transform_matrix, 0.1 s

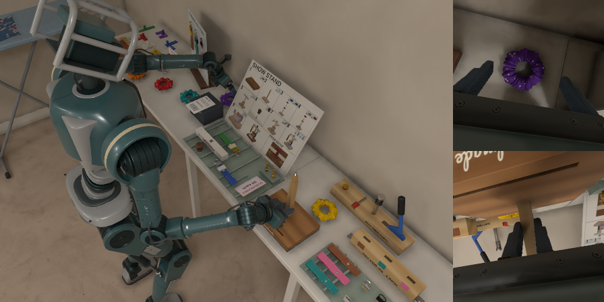R 452 -417 851, 86 -1 -51, 1 100 0, 19. L 668 243 864, 46 -1 -89, -1 -100 0, 110. Base. Camera -149 -914 1932, 39 57 -72, 82 -58 -1
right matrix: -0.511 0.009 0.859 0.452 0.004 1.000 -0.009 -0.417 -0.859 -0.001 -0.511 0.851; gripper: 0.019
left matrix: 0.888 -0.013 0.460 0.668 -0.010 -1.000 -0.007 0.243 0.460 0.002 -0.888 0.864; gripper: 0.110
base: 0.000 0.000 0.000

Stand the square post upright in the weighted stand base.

right matrix: -0.512 0.009 0.859 0.452 0.004 1.000 -0.008 -0.417 -0.859 -0.001 -0.512 0.851; gripper: 0.040
left matrix: 0.888 -0.013 0.459 0.669 -0.010 -1.000 -0.008 0.243 0.460 0.002 -0.888 0.864
